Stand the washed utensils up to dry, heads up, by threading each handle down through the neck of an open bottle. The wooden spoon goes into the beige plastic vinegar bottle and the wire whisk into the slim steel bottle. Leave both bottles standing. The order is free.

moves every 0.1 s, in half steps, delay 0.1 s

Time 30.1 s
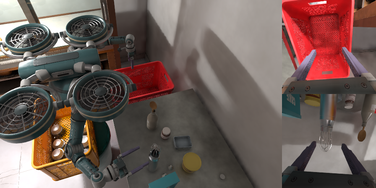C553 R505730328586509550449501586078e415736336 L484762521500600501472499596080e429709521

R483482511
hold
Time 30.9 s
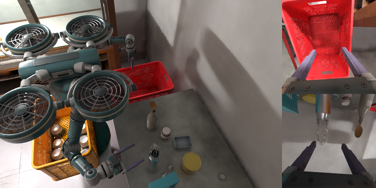C553 R500725330586509551449501586078e412736338 L484762521500600501472499596080e429709521

hold
hold
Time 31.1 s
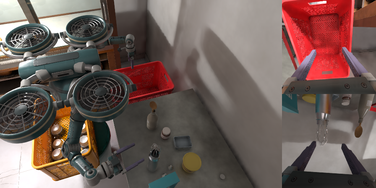C553 R500725330586509551449501586078e412736338 L484762521500600501472499596080e429709521

done
